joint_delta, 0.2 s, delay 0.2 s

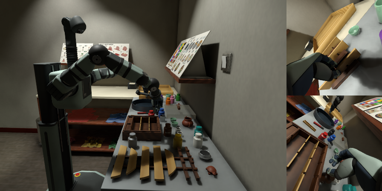R joints 132 16 18 85 -12 -35 -60, 573 -105 951, -1 1 -100, 41 91 0, 13, tips 13 26 104, 20 52 105, 5 53 105, -9 34 56. L joints 105 41 18 40 56 -16 8, 512 649 847, 1 -1 -100, 0 -100 1, 1, tips 13 -33 104, 18 -47 104, 3 -47 103, -8 -34 56. Torso joints 669. Base. Camera 523 -1041 1282, -3 97 -25, 100 3 1

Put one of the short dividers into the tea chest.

R506503498506502502502499t500501500i500500500m500500500r500500500 L509500498504505500496499t501489496i500504499m500504498r501500500 B500500500
